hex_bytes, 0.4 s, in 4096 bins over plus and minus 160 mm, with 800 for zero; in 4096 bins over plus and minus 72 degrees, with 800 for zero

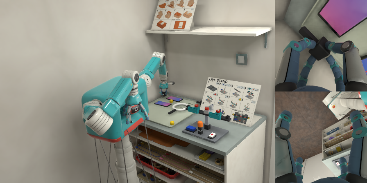R -79 603 1294, 0 100 0, 53 0 85, 126, tips 0 -73 123, 72 0 123, 0 72 123, -72 0 123. L 149 902 2385, -2 94 33, 66 26 -70, 29, tips 0 19 122, 22 0 123, 0 -24 123, -24 0 123. Base. Camera 961, -4 34 94, 99 11 0

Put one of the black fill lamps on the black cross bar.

8008008008008008000008008008008008008008008008008008008007CFABC64575D6D19BDE28800800800800800800800800800800800800800800800
